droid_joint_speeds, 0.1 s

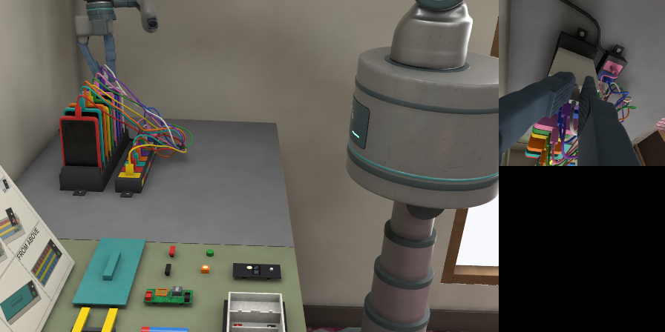R joints 18 76 34 9 79 -115, 739 -183 170, -11 20 -97, -99 -10 9, 10. Torso joints 325. Base. Camera 444 1160 539, -4 -91 -40, -100 2 4

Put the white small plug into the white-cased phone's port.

[0.01, 0.01, -0.01, 0.06, 0.01, -0.03, 1.00, 0.000, 0.000, 0.000, 0.00]
